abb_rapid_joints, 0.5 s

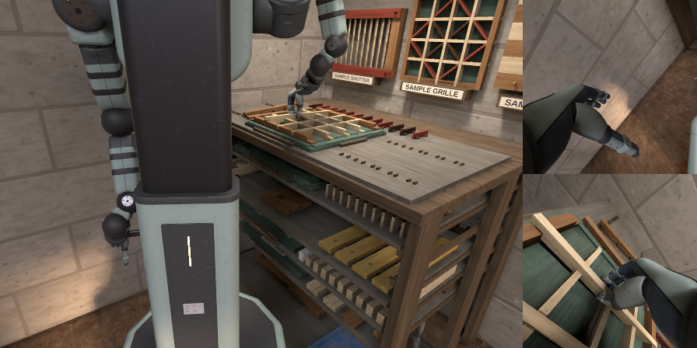R joints 126 24 -33 125 -49 16 -72, 391 -320 883, 2 -2 -100, 88 47 1, 5, tips 12 30 105, 20 48 105, 5 49 105, -8 35 47. L joints 24 1 9 54 34 66 43, 155 257 490, 7 3 -100, -90 -42 -8, 81, tips 13 10 103, 18 -89 104, 3 -89 105, -11 -90 102. Torso joints 768. Base. Camera -739 -89 1150, 91 -9 -40, -9 -100 3
T_ROB_R: MoveAbsJ [126.0,24.5,-33.2,124.8,-48.6,16.2,-72.5], vmax, fine, tool0;
T_ROB_R: g_MoveTo 5.3;
T_ROB_R: Set_thumb [12.3,30.3,104.5];
T_ROB_R: Set_index [20.3,47.6,105.0];
T_ROB_R: Set_middle [5.0,48.6,104.6];
T_ROB_R: Set_ring [-8.4,35.3,47.5];
T_ROB_L: MoveAbsJ [24.3,0.7,8.9,53.6,34.4,66.2,42.7], vmax, fine, tool0;
T_ROB_L: g_MoveTo 80.6;
T_ROB_L: Set_thumb [12.6,10.3,103.3];
T_ROB_L: Set_index [17.8,-89.0,104.3];
T_ROB_L: Set_middle [3.4,-89.5,105.3];
T_ROB_L: Set_ring [-10.6,-90.1,102.1];
Set_torso [768.0];
Set_base [0.0,0.0,0.0];

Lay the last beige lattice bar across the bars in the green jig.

T_ROB_R: MoveAbsJ [125.3,25.1,-32.7,125.0,-48.9,17.7,-73.3], vmax, fine, tool0;
T_ROB_R: g_MoveTo 0.0;
T_ROB_R: Set_thumb [15.3,49.1,97.1];
T_ROB_R: Set_index [18.1,38.4,101.3];
T_ROB_R: Set_middle [4.9,41.3,101.3];
T_ROB_R: Set_ring [-8.3,34.9,47.8];
T_ROB_L: MoveAbsJ [24.4,0.7,8.9,53.7,34.5,66.3,42.7], vmax, fine, tool0;
Set_base [0.1,0.1,0.0];
